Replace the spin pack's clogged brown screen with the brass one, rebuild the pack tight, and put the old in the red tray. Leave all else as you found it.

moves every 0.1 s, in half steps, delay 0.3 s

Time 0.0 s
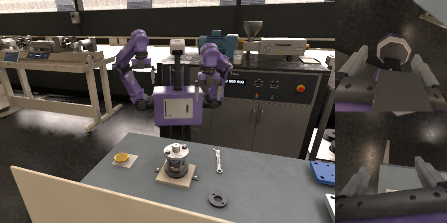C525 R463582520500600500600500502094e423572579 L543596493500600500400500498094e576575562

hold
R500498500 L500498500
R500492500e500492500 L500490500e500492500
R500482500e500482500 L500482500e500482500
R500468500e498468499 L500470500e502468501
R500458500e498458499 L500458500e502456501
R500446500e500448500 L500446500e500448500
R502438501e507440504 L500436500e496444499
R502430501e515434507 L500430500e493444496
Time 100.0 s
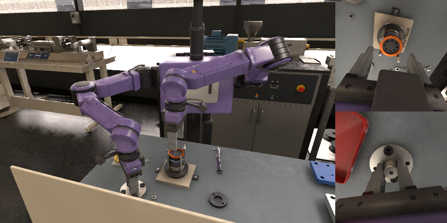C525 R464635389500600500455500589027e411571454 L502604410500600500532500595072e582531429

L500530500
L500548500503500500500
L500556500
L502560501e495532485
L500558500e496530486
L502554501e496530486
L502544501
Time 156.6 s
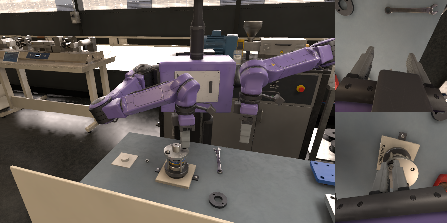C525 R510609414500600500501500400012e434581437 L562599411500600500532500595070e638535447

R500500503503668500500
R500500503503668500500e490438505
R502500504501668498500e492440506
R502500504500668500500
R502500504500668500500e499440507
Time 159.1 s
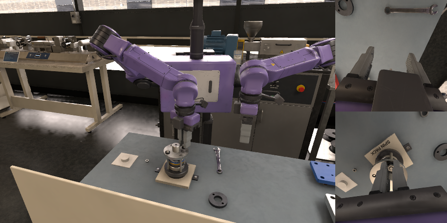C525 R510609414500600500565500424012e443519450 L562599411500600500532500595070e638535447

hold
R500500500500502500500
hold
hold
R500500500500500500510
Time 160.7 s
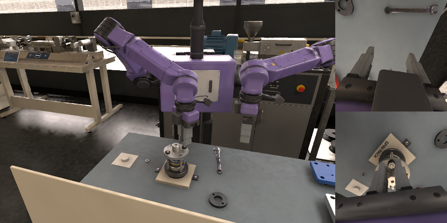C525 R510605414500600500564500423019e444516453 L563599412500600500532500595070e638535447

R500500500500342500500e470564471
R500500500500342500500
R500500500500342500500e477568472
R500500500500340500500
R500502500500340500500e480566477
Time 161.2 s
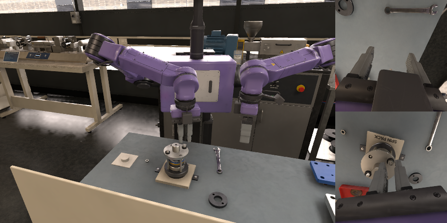C525 R510604414500600500598500521019e436528447 L562599411500600500532500595070e638535447

R500502500500340500500
R500500500500340500500e487564481
R500500500500340500500
R500500500500340500500e493562483
R500500500500342500500
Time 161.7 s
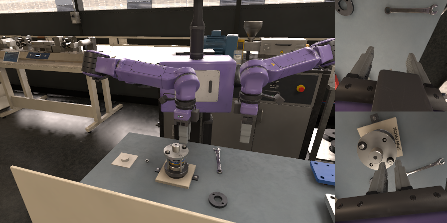C525 R510604414500600500527500596019e432540442 L562599411500600500532500595070e638535447

R500500500500342500500e496564486
R500500500500340500500
R500500500500340500500e499566489
R500502500500340500500
R500502500500340500500e505564491
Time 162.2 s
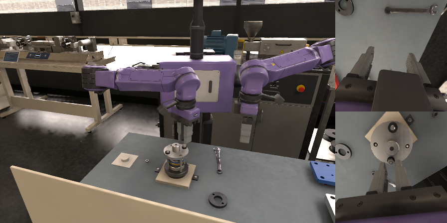C525 R510604414500600500428500569019e430552439 L562599411500600500532500595070e638535447

R500500500501340498500
R500500500500340500500e511570494
R500500500500342500500
R500504500500342500500
R500508500500342500500
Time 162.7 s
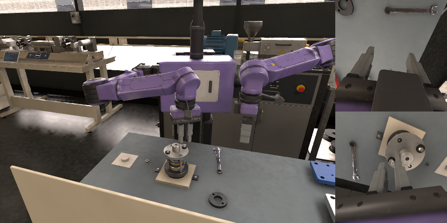C525 R510604414500600500405500468019e431564437 L562599412500600500532500595070e638535447

R502518501500354500500
R500530500500378500500
R500534500500414500500
R500526500500452500500
hold
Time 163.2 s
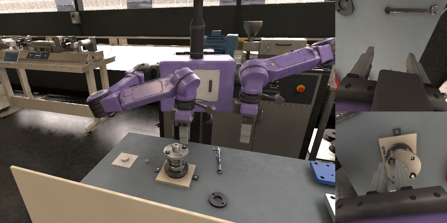C525 R510605414500600500491500400019e434579437 L562599412500600500532500595070e638534447

hold
hold
hold
R499500502500500500481
hold
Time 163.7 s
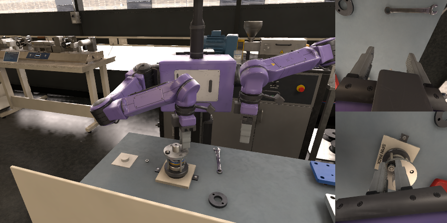C525 R510609414500600500520500402019e435584437 L562599412500600500532500595070e638534447

hold
hold
R499500502500526500500
R499500502500574500500
R499500502500622500500
R499500502500652500500e481436497
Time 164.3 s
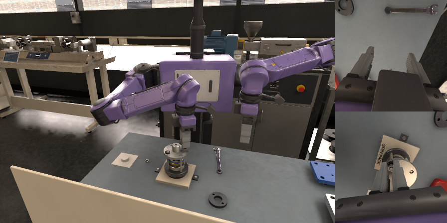C525 R510609414500600500520500402012e435584437 L563599411500600500532500595070e638534447

R499500502502664501500
R499500504502666501500e487438499
R499500504502666501500
R499500504500668500500e492438503
R500500506500668500500
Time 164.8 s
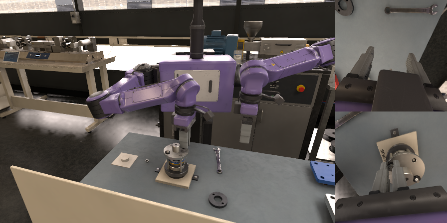C525 R510609414500600499451500413012e432575437 L562599411500600500532500595070e638535447

R500500506500668500500e495436506
R500500506501668498500
R503500505503668500500e499442507
R503500505501668498500
R503500505501666498500e502442510
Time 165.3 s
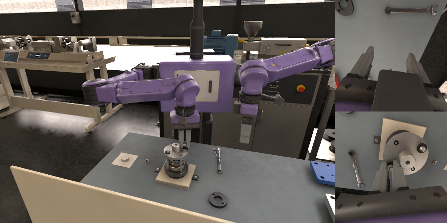C525 R510609414500600499402500517012e430560438 L562599411500600500532500595070e638535447

R503500505501666498500e506440511
R505500504501668498500e509442511
R505500504501668498500
R505500504501668498500e515440513
R506500502501668498500
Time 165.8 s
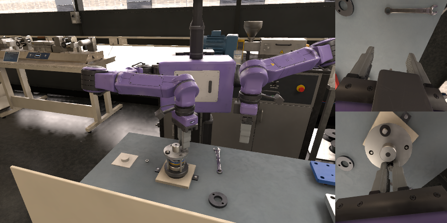C525 R509609414500600499473501596012e430549440 L562599411500600500532500595070e638535447

R504500501501668498500e517440517
R504500501501668498500
R504500501500668500500e523440520
R503500500500668500500
R503500500500668500500e532438525
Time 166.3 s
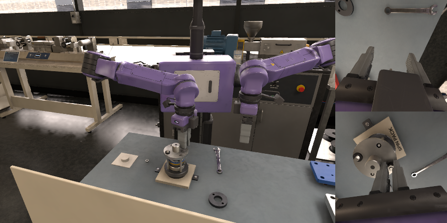C525 R510609414500600500567500574012e433539443 L562599412500600500532500595070e638535447

R503500500500666500500
R503500500500666500500e540436530
R502500501500666500500
R502500501500666500500
R500500500500638500500e562430541
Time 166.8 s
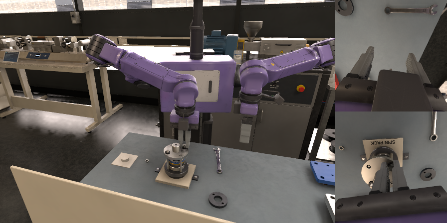C525 R510609414500600500596500471012e438526447 L562599412500600500532500595070e638535447

R500500500500592500500
hold
hold
hold
hold
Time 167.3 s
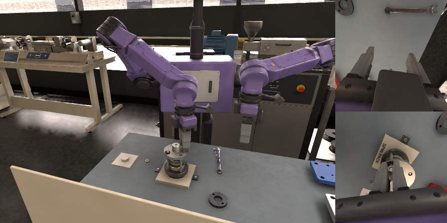C525 R510610414501600500523500403012e449512454 L563599412500600500532500595070e638535447

R499498502499500502510
R499498502499500502507
hold
R500500500
R500498500500490500500
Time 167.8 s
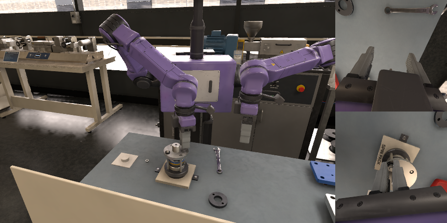C525 R510610414500600500519500402017e450512455 L562599411500600500532500595070e638535447

R500484500501450498500
R500468500501402498500e454530486
R500464500500362500500e443546477
R500472500500346500500e443556471
R498484499500342500500e449562467
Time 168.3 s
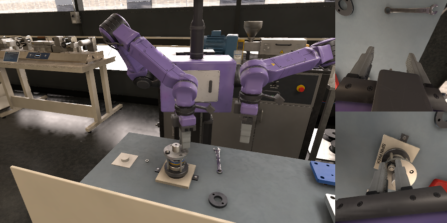C525 R510609414500600500525500403019e449512455 L563599411500600500532500595070e638535447

R498494499500340500500e457564468
R500498500500340500500e462566467
R500500500500340500500
R500500500500342500500e472564471
R500500500500342500500
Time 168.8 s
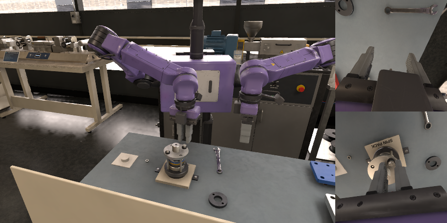C525 R510604414500600500594500467019e439522450 L562599412500600500532500595070e638535447

R500500500500340500500e477566475
R500500500500340500500
R500500500500340500500e481568479
R500500500500340500500
R500500500500340500500e490564481
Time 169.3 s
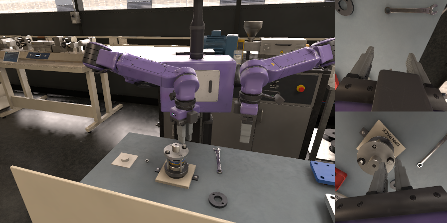C525 R510604414500600500573500568019e433534444 L562599411500600500532500595070e638535447

R500500500498340499500
R500502500498342499500e491562486
R500502500498342499500
R500500500500342500500e498562487
R500500500500340500500
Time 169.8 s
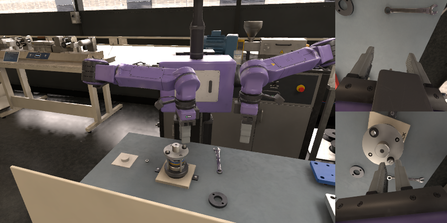C525 R510604414500600500463500593019e430549440 L562599411500600500532500595070e638535447

R500500500500340500500e505566488
R500500500500340500500
R500500500500340500500e509566489
R500500500500340500500
R500500500500340500500e514568493
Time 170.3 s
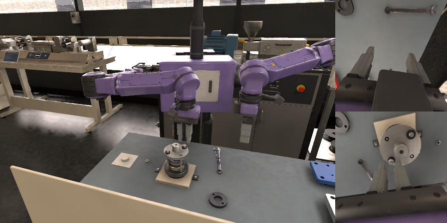C525 R510604414500600500401500512019e430561438 L562599412500600500532500595070e638535447

R500502500500340500500
R500506500498340499500
R502512501498346499500e513556501
R500526500500366500500
R500536500500396500500
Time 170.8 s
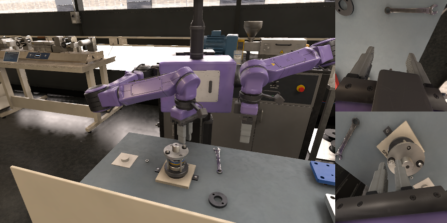C525 R510604414500600500435500424019e432571437 L562599411500600500532500595070e638535447

R500534500500434500500
hold
hold
hold
hold
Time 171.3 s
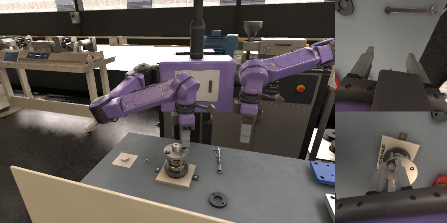C525 R510608414500600500515500401019e435582437 L562599412500600500532500595070e638535447

R499500502500500500481
hold
hold
hold
R499500502500508500500
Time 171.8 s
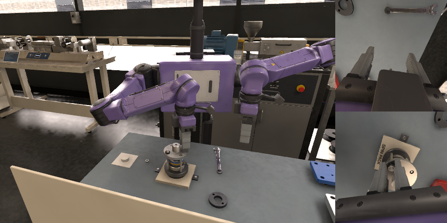C525 R510609414500600500520500402012e435584437 L563599411500600500532500595070e638535447

R499500502500550500500
R500500503500600500500e490460496
R500500503502640501500
R500500503502658501500e480438499
R500500503502664501500
R500500503502666501500e486440501
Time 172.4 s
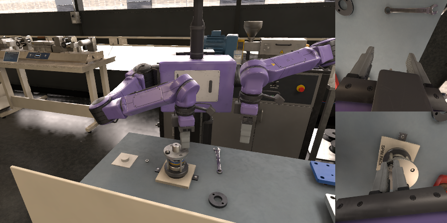C525 R510610414500600500501500400012e434582437 L562599411500600500532500595070e638535447

R499500504502668501500
R499500504502668501500e492438503
R500500506500668500500
R502500504500668500500e495436506
R502500504500668500500e496436507
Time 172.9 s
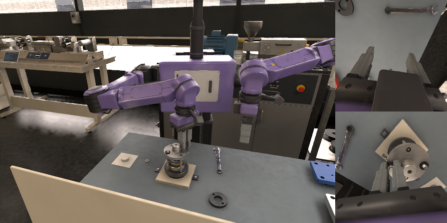C525 R510610414500600500412500452012e431570437 L562599411500600500532500595070e638535447

R502500504501670498500e502442507
R502500504501668498500
R503500505501668498500e501440511
R505500504501668498500
R505500504501668498500e509442511
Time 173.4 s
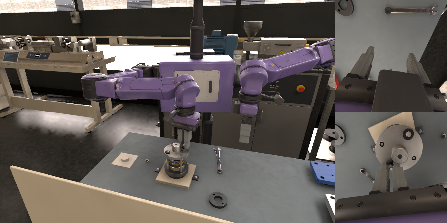C525 R510610414500600499419500558012e430557438 L562599411500600500532500595070e638535447

R505500504501668498500
R503500503501666498500e511442515
R504500501501666498500e515440516
R503500503501668498500
R503500503501668498500e523438520
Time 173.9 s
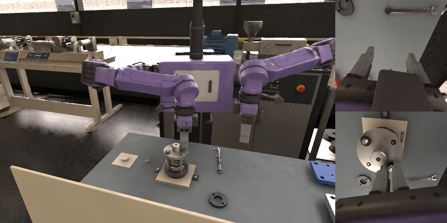C525 R509610414500600499518501598012e431545441 L562599412500600500532500595070e638535447

R503500503500668500500e524436521
R502500501500668500500
R502500501500668500500e533436526
R502500501500668500500
R502500501500668500500e542436531
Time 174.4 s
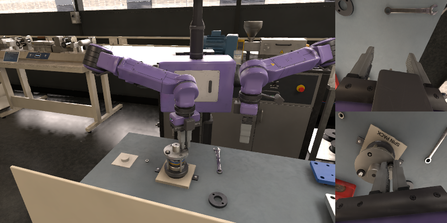C525 R510610414500600500596500527012e435533444 L562599412500600500532500595070e638535447

R502500501500668500500
R502500501500660500500
R502500501500618500500e556438536
R502498501500570500500
hold
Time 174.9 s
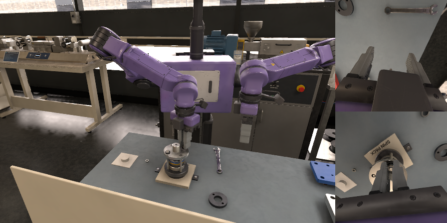C525 R510610414500600500566500425012e442521450 L562599411500600500532500595070e638535447

hold
hold
hold
R502498501500500500512
hold
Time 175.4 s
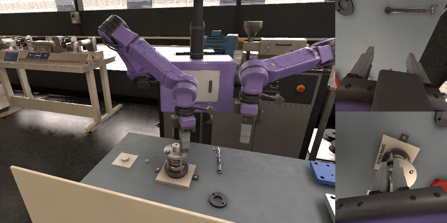C525 R510610414500600500520500402012e449513454 L562599411500600500532500595070e638535447

hold
hold
R500492500
R499476502e509482521
R495460503500480500500e498480527
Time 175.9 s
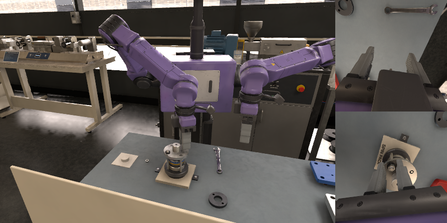C525 R510610414500600500520500402024e449513454 L563599412500600500532500595070e638535447

R485454505500444500500e472492523
R471460512500404500500e437516509
R457476519500372500500e411540499
R446490522500354500500e399556497
R441498523500346500500e397566500
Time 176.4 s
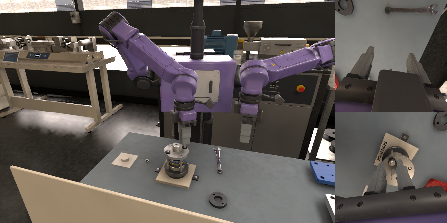C525 R509604415500600500534500406024e449511457 L563599412500600500532500595070e638535447

R439500524500342500500e401570504
R441500525500342500500e407572509
R441500525500342500500e415572516
R441500525500342500500e422574520
R442502524499342502500e429574523
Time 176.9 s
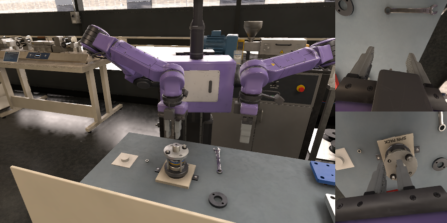C525 R499602419501600500597499477024e430521458 L562599411500600500532500595070e638535447

R445504524499342502500e437572524
R448508524499340502500e445568527
R452512522502340501500e452564525
R455516519502340501500e456564526
R459520517500342500500e462564525
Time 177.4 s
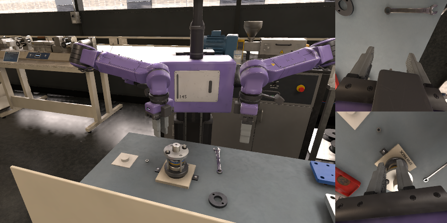C525 R487602424501600500567500574024e414535461 L562599412500600500532500595070e638535447

R462526517500342500500
R462534517500342500500
R464548517499340502500
R466562515499340502500
R473574513500346500500e479560524
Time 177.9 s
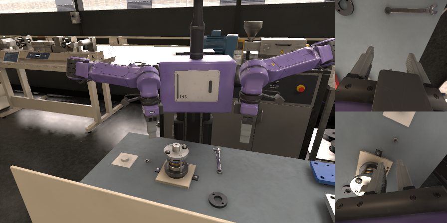C525 R479606427501600500466500594024e405548467 L562599411500600500532500595070e638535447

R479580509500354500500
R489574506500374500500
R495562503500402500500
R499542502498434499500
hold
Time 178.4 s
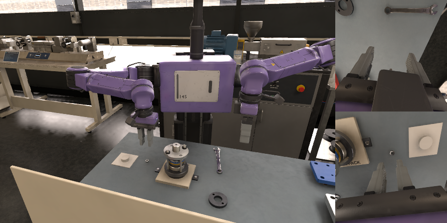C525 R473619430500600500402500518024e401559472 L562599412500600500532500595070e638535447

hold
R500502500500496500500
hold
hold
R500512500
